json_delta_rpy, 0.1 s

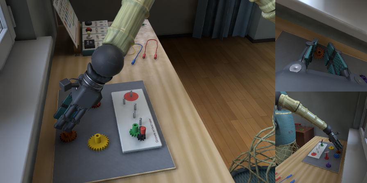R 894 49 82, 60 15 -78, 24 -97 0, 32. Camera 701 621 619, -4 -79 -61, -100 4 0

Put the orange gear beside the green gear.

{"arm": {"position": {"x": 2.2, "y": 0.8, "z": -5.3}}}
